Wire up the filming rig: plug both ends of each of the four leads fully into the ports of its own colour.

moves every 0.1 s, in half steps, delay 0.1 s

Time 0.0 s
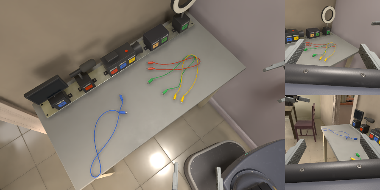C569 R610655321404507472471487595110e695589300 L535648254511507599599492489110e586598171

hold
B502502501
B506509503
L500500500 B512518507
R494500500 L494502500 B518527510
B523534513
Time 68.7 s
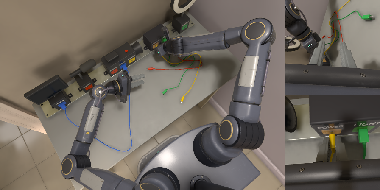C569 R513723411463578551582500558011e594632358 L494704353584532544486591460029e425697253

R490498515504500502500
R486498520
R484498524
R482496525
R481494527
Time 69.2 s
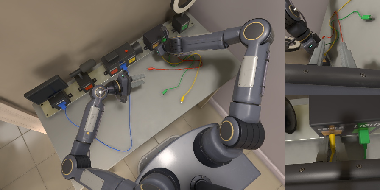C569 R513724412464578551582500558011e592633358 L494704353584532544486591460029e425697253

R479494528
hold
hold
hold
R481494527
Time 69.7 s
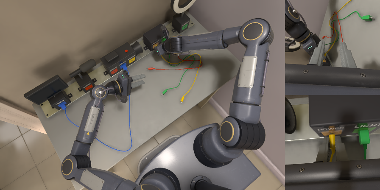C569 R512724413464579550582500558011e592633358 L494704353584532544486591460029e425697253

R484496521
R484496523
R480496526
hold
hold
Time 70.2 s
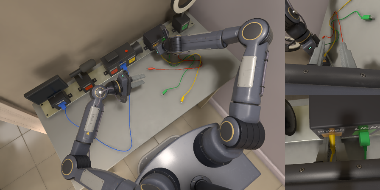C569 R512724413465579550582500558011e591633358 L494704353584532544486591460029e425697253

R481496527
hold
hold
R491496512
R500496500
R502496496
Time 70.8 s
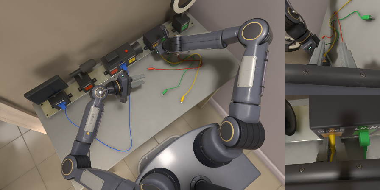C569 R512724413464578551582500558011e592633358 L494704354584532544486591460029e425697253

hold
hold
hold
R500496496503500501519
hold
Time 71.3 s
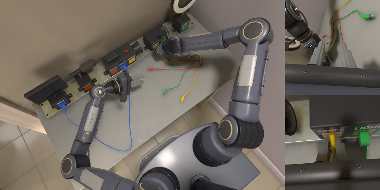C569 R512724413463577552582500558011e593633358 L494704354584532544486591460029e425697253

hold
hold
hold
R502496499
hold
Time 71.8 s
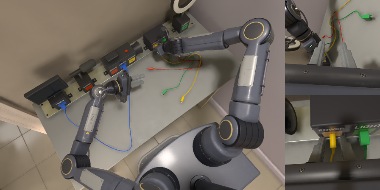C569 R512723412463576553582500558030e594633358 L494704354584532544486591460029e425697253

hold
hold
R506482490
R510464482500498500500
R510454473500490500500
R504456467500478500500
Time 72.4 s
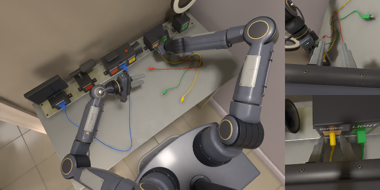C569 R514718409461576552580499560030e596627355 L494704354584532544486591460029e425697253

R495474468498468501500
R488494472498464501500
R486504476500462500500e513510502
R484502477502460499500e531536510
R486502476500460500500
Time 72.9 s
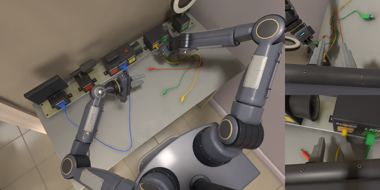C569 R511715403447577536556500583030e600625353 L494704354584532544486591460029e425697253

R485504474500460500500
R487502473500460500500
R488502475501460502500
R487502473501460502500
R488502475500460500500
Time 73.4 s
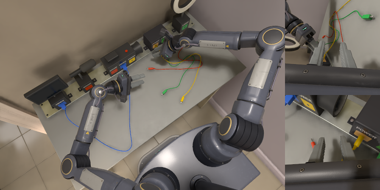C569 R507716396437576513520500598030e612645356 L494704354584532544486591460029e425697253

R488502475500460500500
R487506470500460500500
R485518462503464501500
R483530455503472501500
R486534460500484500500
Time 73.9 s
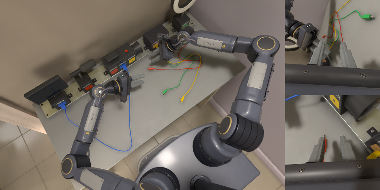C569 R503721387435576493489500599030e611658358 L494704354584532544486591460029e425697253

R489528469
R495514484500498500500
hold
hold
hold
R501506497500504500500
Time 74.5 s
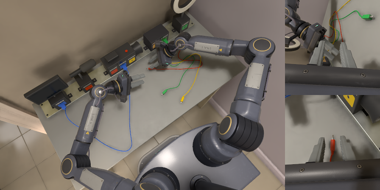C569 R502724384436576492488500599030e610661359 L494704354584532544486591460029e425697253

R502518496500510500500
R502532496500512500500
R501542495500512500500
R501538497500508500500
R501528497
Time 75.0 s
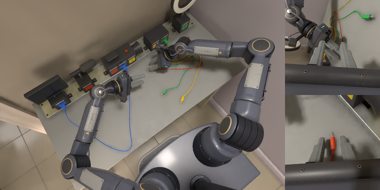C569 R503732383435576497496500600030e610662359 L494704354584532544486591460029e425697253

hold
R501504497
hold
R499500498500500500470
hold
hold
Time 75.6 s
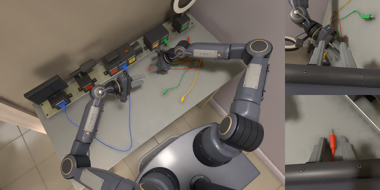C569 R503734383435576498497500600030e610663359 L494704354584532544486591460029e425697253

hold
R501500497
hold
hold
hold
R501482497
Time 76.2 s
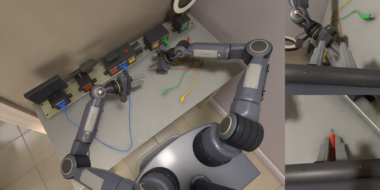C569 R503734384435576498497500600010e610663359 L494704354584532544486591460029e425697253

R502460496
R517436493
R536428486500496500500
R565448476500490500500
R589480466500488500500
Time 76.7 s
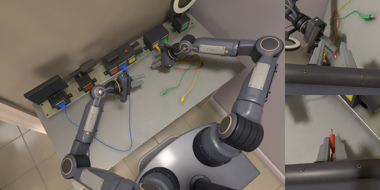C569 R513721380435576495492500600010e618655355 L494704354584532544486591460029e425697253

R601496462500486500500
R604500460500486500500
R604502460500486500500
R602502461500486500500
R602502461500486500500
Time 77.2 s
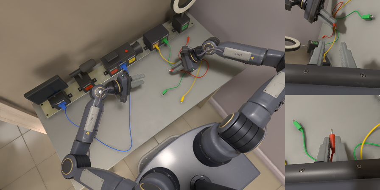C569 R540721370436576488480499598010e640657338 L494704354584532544486591460029e425697253

R603502463500486500500
R605502462497484499500
R601504462497486499500
R599512463500486500500
R586522466500488500500
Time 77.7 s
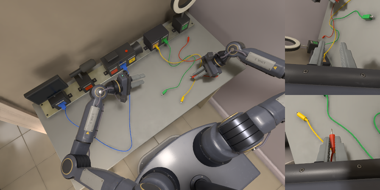C569 R567723360438576479468500595010e654658318 L494704354584532544486591460029e425697253

R560538476500492500500
R532552488499496498500
R511548496
R501536497502500499518
R499518498502500499500
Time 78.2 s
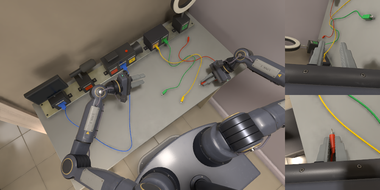C569 R574734358439576478466500594010e657665314 L494704354584532544486591460029e425697253

hold
hold
hold
hold
R501480497 L487498489
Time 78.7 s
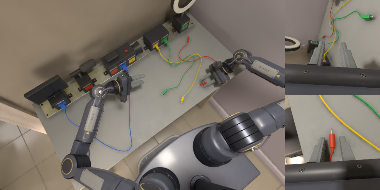C569 R574734358439576477466500594028e657665314 L494704354584532544486591460029e425697253

R500460500 L473498478
R496444509500508500503 L454498465
R493444520499520498500 L442498457
R490460531499530498500 L430498448
R490482538496534498500 L426498446
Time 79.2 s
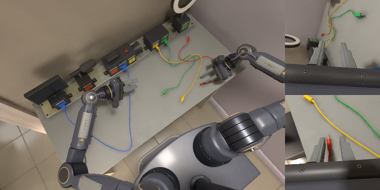C569 R573723363438577485478501598028e657657313 L481704345584532544486591460029e422698242

R490494543496536498503 L434500451e487494450
R490494546498538497500 L441500458
R490494543499538498500 L457500467
R491496540499536498500 L473498478
R492496542498538497500 L488498488
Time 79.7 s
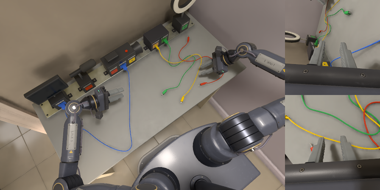C569 R570722374437578504511504599031e655652315 L468704335584532544486591460029e419697232

R491494545498538497500
R492494542498536497500
R494496541498536497500
R492496542498538497500
R494494541498538497500
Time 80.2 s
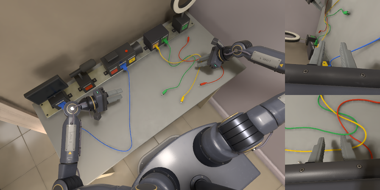C569 R568721386445580523545506589031e649640322 L467704335584532544486591460029e419697232

R494494541498538497500
R494494541498538497500
R494494541498538497500
R494494541498536497500
R495496540498536497500
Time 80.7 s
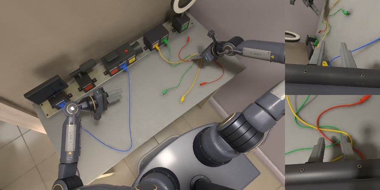C569 R566720398458583538573506569031e634624331 L467704335584532544486591460029e419697232

R495494540498538497500
R495494540498538497500
R495494540498538497500e394448529
R498494540498538497500e395460527
R498492540498540497500
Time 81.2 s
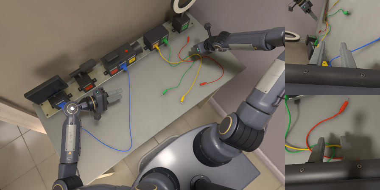C569 R564719409475584548591504540031e608610339 L467704335584532544486591460029e419697232

R499494538498540497500
R497494539498538497500
R497494539498538497500
R498496536498538497500
R496494537498536497500
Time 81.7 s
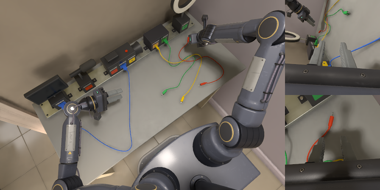C569 R564718421497586551600502503031e591609344 L467704335584532544486591460029e419697232

R494498538496536498500
R491512545496534498500
R490528550499526498500
R494530541501514497500
R496524525
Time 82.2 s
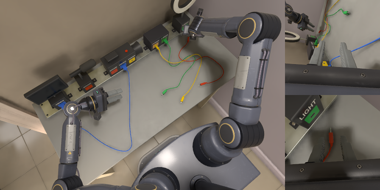C569 R561723433510587549598500480031e583619352 L467704335584532544486591460029e419697231

R497510511500502500500
R499502503
hold
hold
R501508497506498499500
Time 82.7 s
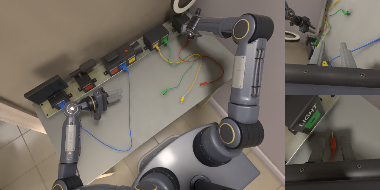C569 R561724434510587548598500479031e583621353 L467704335584532544486591460029e419697231

R500520496511496498500
R499534494511496498500
R499540494509498499500
R500538496
R500526496
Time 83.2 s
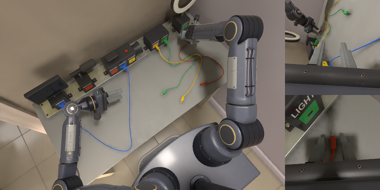C569 R561734433510583555598500481031e575623355 L467704335584532544486591460029e419697231

R501512497
hold
hold
R502500499500500500469
hold
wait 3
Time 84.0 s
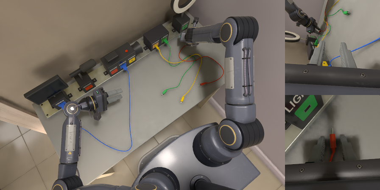C569 R561735433510583555598500482019e574624355 L467704335584532544486591460029e419697231

hold
hold
hold
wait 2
R499480498 L487498489
R498458497 L472498479
